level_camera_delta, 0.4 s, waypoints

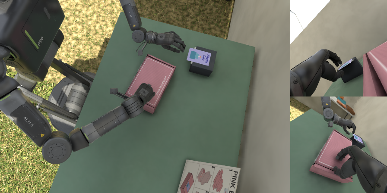R 17 1060 372, -3 100 8, 53 -6 85, 28, tips 16 30 123, 24 71 126, 6 74 125, -10 41 66, -22 39 59. L 214 1065 623, 81 53 -24, -51 85 15, 20, tips 15 -29 124, 24 -65 125, 7 -64 125, -10 -40 66, -21 -39 60. Base. Camera 1153, 3 94 33, 100 -3 0

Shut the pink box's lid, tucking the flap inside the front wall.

R474512452500500501497t500497500i500496499m500493499r500500496l501500497 L500500499500500500499t500500500i500500500m500500500r499500499l501500499
